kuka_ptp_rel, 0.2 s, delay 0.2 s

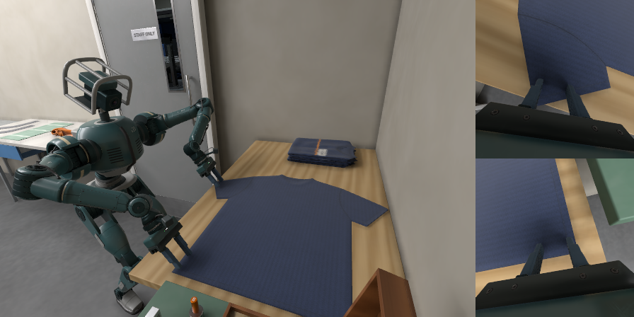R joints 105 41 -122 81 -98 41 41, 654 -262 824, 56 7 -82, 12 -99 -1, 45. L joints 113 40 -126 121 -122 68 105, 489 192 821, 54 15 -83, 26 -97 -1, 46. Torso joints 266. Base. Camera 1112 -658 1402, -47 79 -40, 87 49 -6

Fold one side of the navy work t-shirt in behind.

R: PTP_REL {A1 -0.04, A2 0.04, A3 -0.07, A4 0.08, A5 -0.13, A6 -0.10, A7 0.12}
L: PTP_REL {A1 -0.02, A2 -0.05, A3 0.01, A4 -0.01, A5 -0.01, A6 0.01, A7 0.04}
